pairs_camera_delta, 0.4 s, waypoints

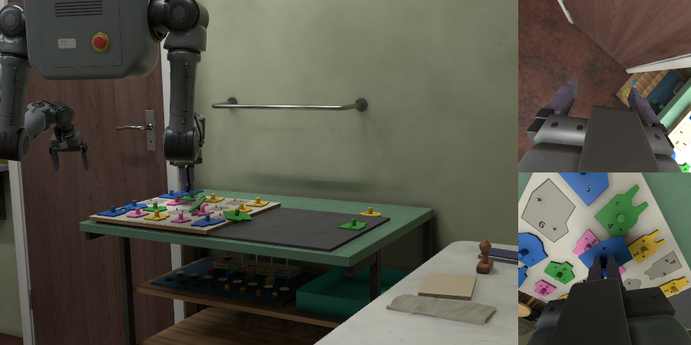R -231 46 2445, 4 99 16, 90 -10 43, 12. L -646 -23 2619, 4 83 56, 100 -3 -4, 94. Base. Camera 503, -3 -99 -16

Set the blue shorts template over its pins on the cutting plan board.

R: position x=-101 y=+5 z=+38 rotation rx=-0.3 ry=-9.5 rz=-1.2 grip=-12 | L: position x=+0 y=+0 z=+0 rotation rx=+0.0 ry=+0.0 rz=+0.0 | base forward=+0 left=+0 turn_left=+0.0
